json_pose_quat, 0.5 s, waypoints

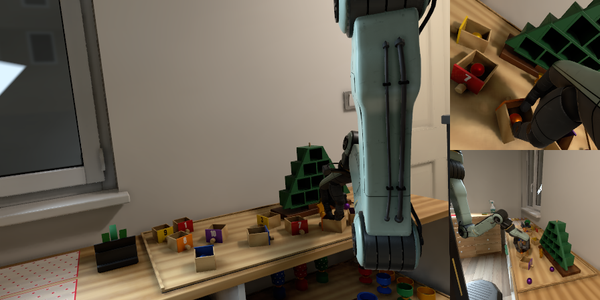R 79 -474 53, 0 0 -100, 33 -95 0, 9, tips 20 36 148, 21 77 149, 8 52 89, -13 49 79. Base. Camera 256 514 391, 15 -98 -10, -99 -14 -10
{"arm": {"position": [0.079, -0.474, 0.053], "rotation": [0.001, 0.986, 0.166, -0.001], "gripper": 0.009, "thumb": [0.020, 0.036, 0.148], "index": [0.021, 0.077, 0.149], "middle": [0.008, 0.052, 0.089], "ring": [-0.013, 0.049, 0.079]}, "base": [0.000, 0.000, 0.000]}

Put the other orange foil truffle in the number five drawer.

{"arm": {"gripper": 0.001, "thumb": [0.020, 0.041, 0.148], "index": [0.021, 0.073, 0.150], "middle": [0.008, 0.052, 0.088]}}
